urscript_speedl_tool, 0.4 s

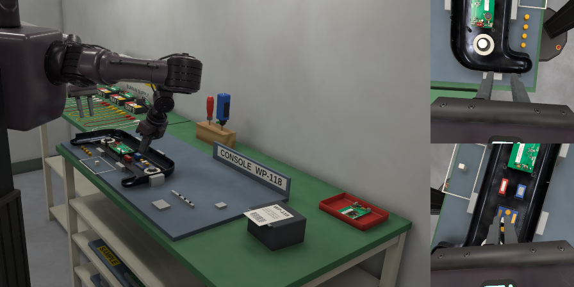R -231 574 1504, -36 91 22, 53 0 85, 6. L -499 533 1758, 20 94 -28, -80 0 -60, 30. Base. Camera 664, 1 34 94, 100 -4 0

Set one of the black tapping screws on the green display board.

speedl(in_tool([0.218, 0.122, 0.106, -0.28, -0.01, 0.60]), a=5) # right
rq_move(255) # right
speedl(in_tool([-0.001, -0.001, 0.000, 0.00, 0.00, 0.00]), a=5) # left
rq_move(184) # left
set_base([0.000, 0.000, 0.000])
